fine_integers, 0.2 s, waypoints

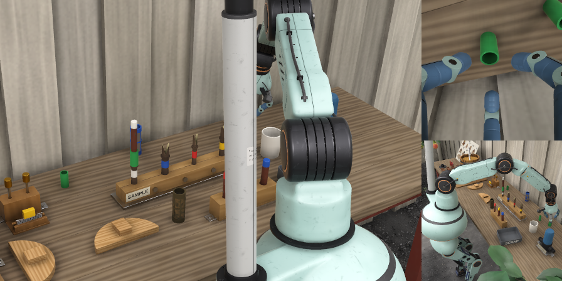R 596 -336 76, 25 0 -97, 67 72 18, 48, tips 0 -32 147, 27 16 147, -28 16 147. Base. Camera -810 813 1046, 69 -50 -51, -56 -83 5
59576,-33613,7619,10873,26908,1425,4802,0,-3242,14684,2749,1572,14685,-2757,1615,14654,0,0,0

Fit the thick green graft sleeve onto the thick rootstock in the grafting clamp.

59704,-33719,4961,10878,26923,1431,3663,0,-2654,14683,2249,1272,14683,-2354,1314,14653,-13,7,-1
